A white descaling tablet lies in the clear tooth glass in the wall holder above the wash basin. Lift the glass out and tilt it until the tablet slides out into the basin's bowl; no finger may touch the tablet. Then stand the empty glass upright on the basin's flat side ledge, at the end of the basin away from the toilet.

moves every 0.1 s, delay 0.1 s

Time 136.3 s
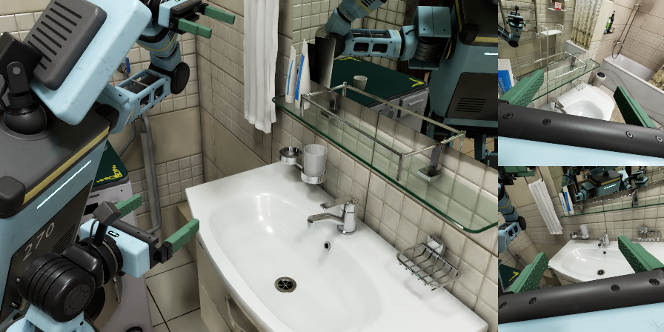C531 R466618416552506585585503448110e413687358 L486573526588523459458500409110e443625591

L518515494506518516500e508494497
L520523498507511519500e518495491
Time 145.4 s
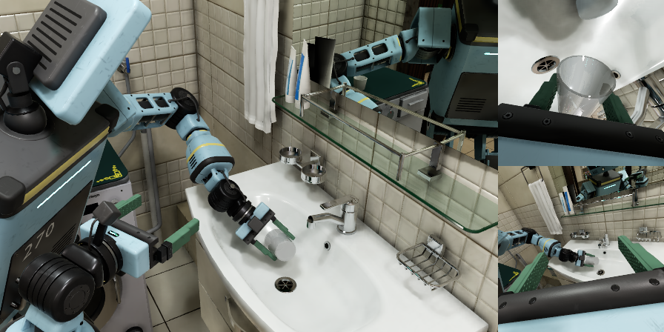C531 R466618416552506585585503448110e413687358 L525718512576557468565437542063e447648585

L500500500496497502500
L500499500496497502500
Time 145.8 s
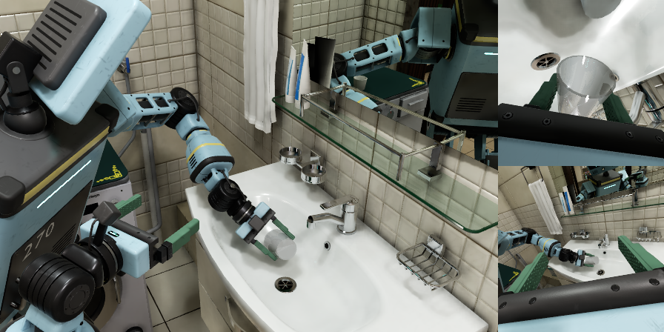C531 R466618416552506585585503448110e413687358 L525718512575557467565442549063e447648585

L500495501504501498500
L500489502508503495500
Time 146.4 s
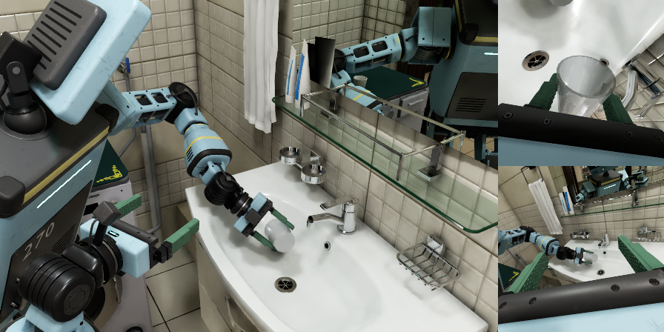C531 R466618416552506585585503448110e413687358 L524707514581554475559423524063e446643587

L497468514526508488500
L496471519527508488500
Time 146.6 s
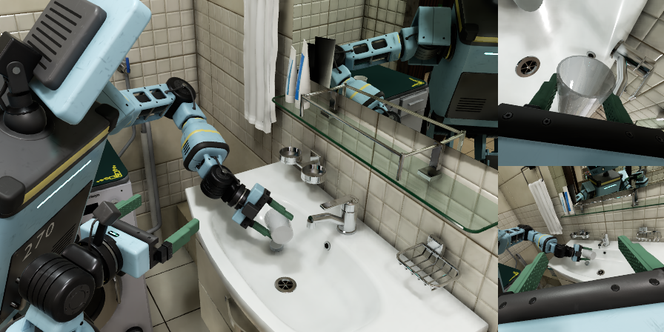C531 R466618416552506585585503448110e413687358 L524702516583552479555417509063e446641588

L494475526528508489500
L492479532528507491500
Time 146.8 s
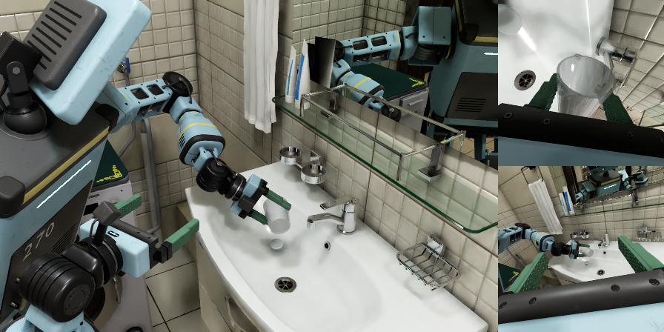C531 R467618416552506585585503448110e413687358 L522694522587548486546413483063e441636591

L490482538529506492500
L488486543529506493500
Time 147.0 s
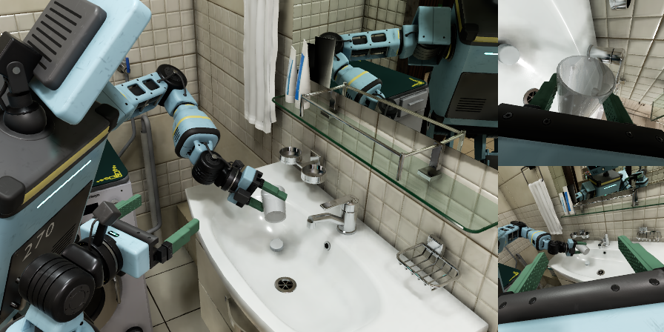C531 R466618416552506585585503448110e413687358 L520691528588546491541415467063e439633592

L487489546529506494500
L485492549529505495500
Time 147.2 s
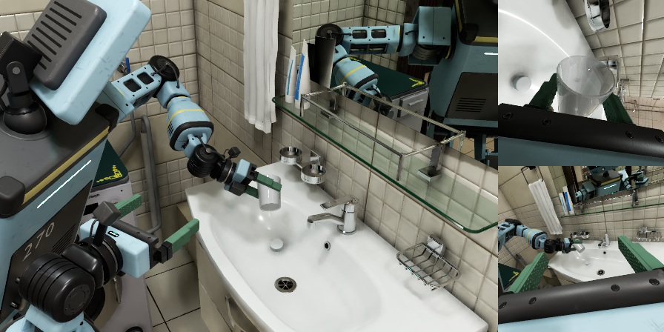C531 R466618416552506585585503448110e413687358 L517688538590543497535423447063e434627595

L483496551530504496500e474474506
L482499553530503497500e476476504
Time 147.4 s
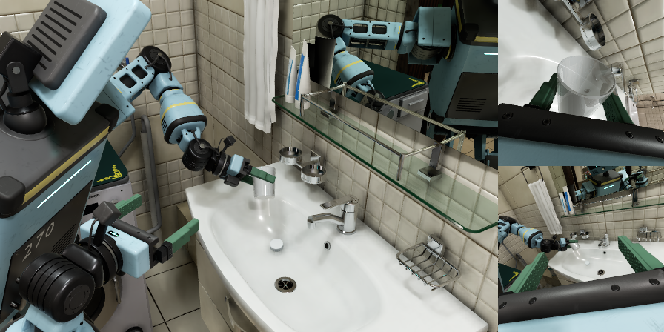C531 R466618416552506585585503448110e413687358 L514687549591540503531436430063e428621596

L481502554529503498500e479478502
L480505553528503499500
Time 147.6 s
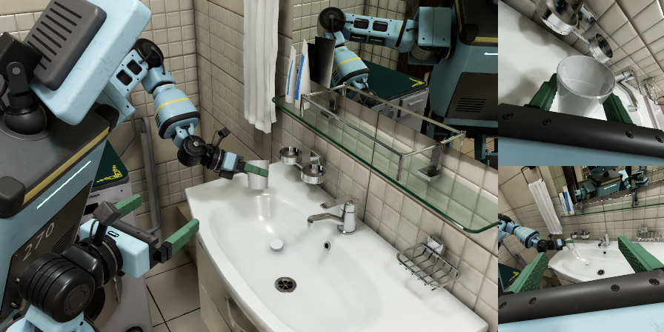C531 R466618416552506585585503448110e413687358 L509687560592537510528453416063e423616597

L481510548527502500500
L484514542525501501500
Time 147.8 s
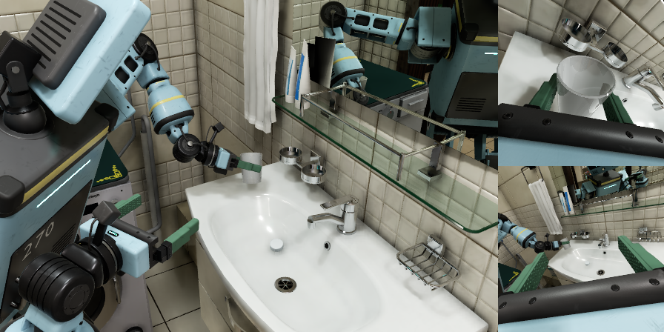C531 R466618416552506585585503448110e413687358 L505688571593535515526472407063e419611597

L489516530520501501500
L494517517513501501500
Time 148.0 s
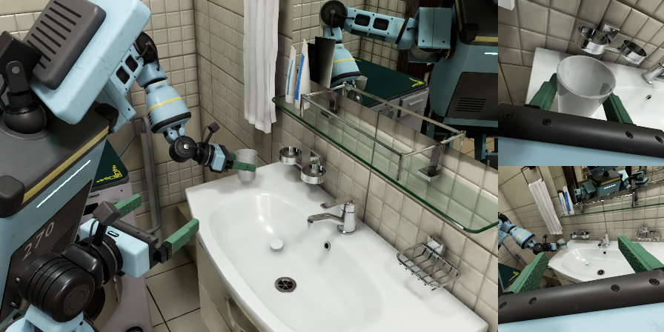C531 R466618416552506585585503448110e413687358 L502691580592532521525490404063e419610597

L497514507507500501500
L499509502504499500500
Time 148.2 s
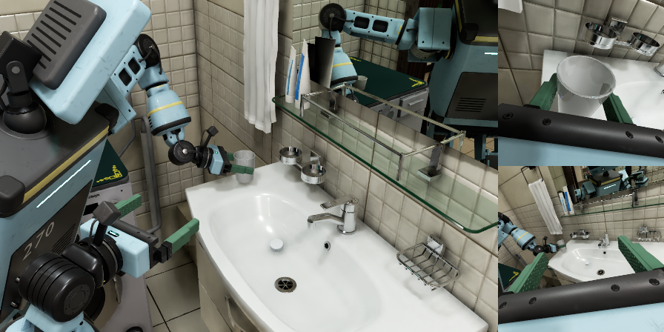C531 R466618416552506585585503448110e413687358 L500695583592531523524499403063e421612597

hold
L500501500500500500500
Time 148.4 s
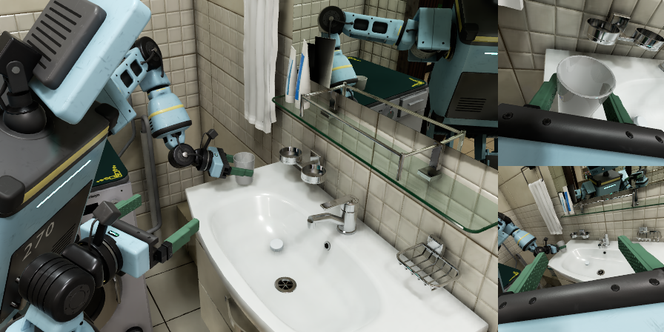C531 R466618416552506585585503448110e413687358 L500696583592531524525500403063e422613597

hold
hold
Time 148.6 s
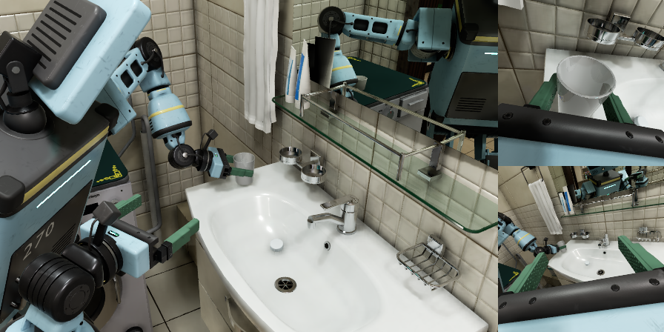C531 R466618416552506585585503448110e413687358 L500696583592531524525500403063e422614597

L500501500
L500503500
L500505500
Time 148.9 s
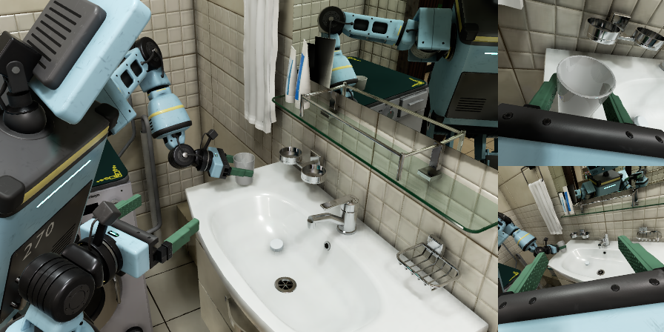C531 R466618416552506585585503448110e413687358 L500696583592531524525500403063e422614597

L500506500
L500500500
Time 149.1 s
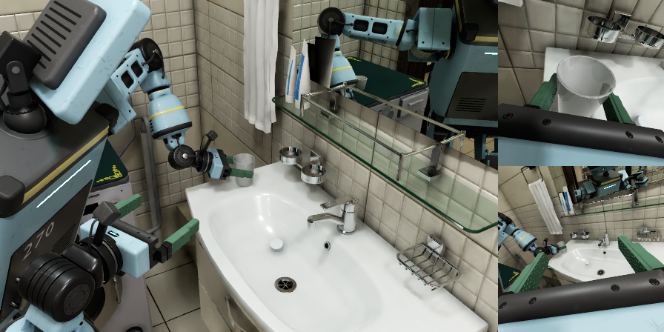C531 R466618416552506585585503448110e413687358 L500697583592530524525500403063e423615597

hold
hold
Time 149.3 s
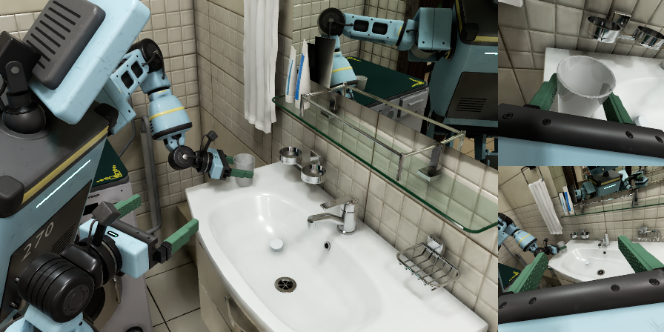C531 R466618416552506585585503448110e413687358 L500697583592530524525500403063e422615597

hold
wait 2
L500500500500500500529
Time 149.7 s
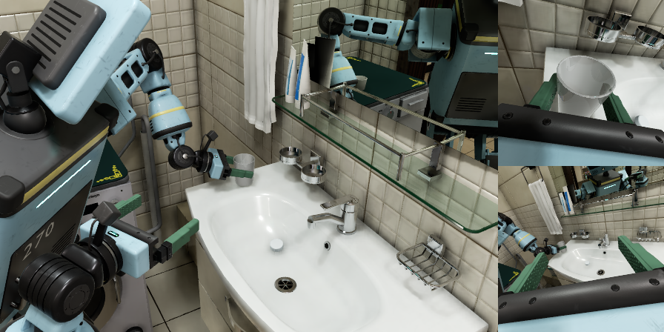C531 R466618416552506585585503448110e413687358 L500697583592531524525500403063e422614597

hold
hold
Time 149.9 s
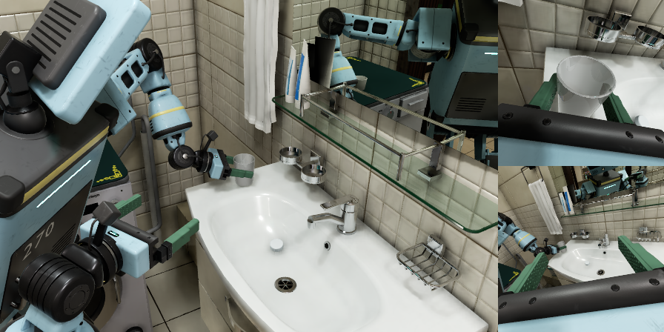C531 R466618416552506585585503448110e413687358 L500697583592531524525500403065e422614597

hold
L500500500500500500505
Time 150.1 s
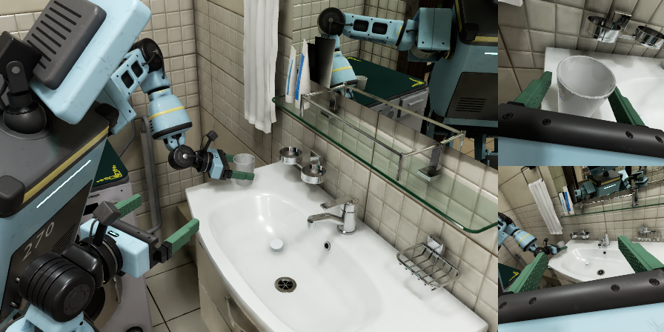C531 R466618416552506585585503448110e413687358 L500697583592531524525500403092e422614597

L498494499
L496487499500500500506
